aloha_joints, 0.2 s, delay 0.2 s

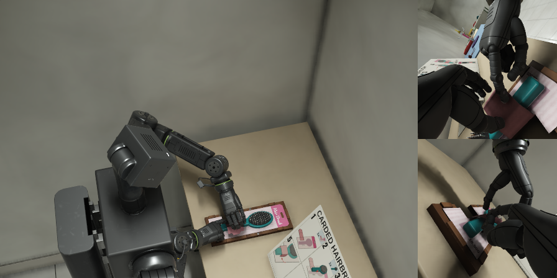R joints -7 7 -68 109 -53 -61 52, 304 114 32, 42 8 -90, 83 37 42, 0, tips 28 66 80, 24 93 102, 4 34 54, -8 31 50, -18 32 46. L joints 8 58 -39 118 91 -43 -76, 365 139 63, 25 -27 -93, 8 96 -26, 43, tips 13 -11 105, 18 -67 105, 4 -67 105, -11 -67 102, -23 -69 92. Torso joints 776. Base. Camera 75 -803 1762, 13 60 -79, 97 -23 -1
[0.137, 1.008, -0.672, 2.053, 1.586, -0.754, -1.318, 0.54, 0.013, -0.011, 0.105, 0.018, -0.067, 0.105, 0.004, -0.067, 0.105, -0.011, -0.067, 0.102, -0.023, -0.069, 0.092, -0.124, 0.116, -1.186, 1.904, -0.934, -1.056, 0.910, 0.00, 0.028, 0.066, 0.080, 0.024, 0.093, 0.102, 0.004, 0.034, 0.054, -0.008, 0.031, 0.050, -0.018, 0.032, 0.046, 0.776, 0.000, 0.000, 0.000]

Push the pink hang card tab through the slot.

[0.194, 1.003, -0.752, 2.107, 1.203, -0.825, -0.983, 0.62, 0.013, -0.008, 0.105, 0.018, -0.070, 0.105, 0.004, -0.070, 0.105, -0.011, -0.070, 0.102, -0.023, -0.072, 0.092, -0.125, 0.124, -1.183, 1.909, -0.932, -1.053, 0.912, 0.00, 0.028, 0.066, 0.080, 0.024, 0.092, 0.102, 0.004, 0.034, 0.054, -0.008, 0.032, 0.049, -0.018, 0.032, 0.045, 0.776, 0.000, 0.000, 0.000]
